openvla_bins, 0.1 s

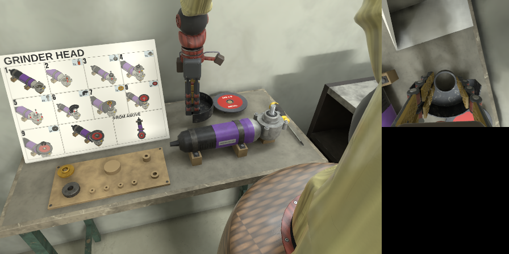R 6 -76 861, 1 77 64, 2 -64 76, 48. Camera 1345, -2 -77 -64

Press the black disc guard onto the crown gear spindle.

135 121 123 128 148 145 76
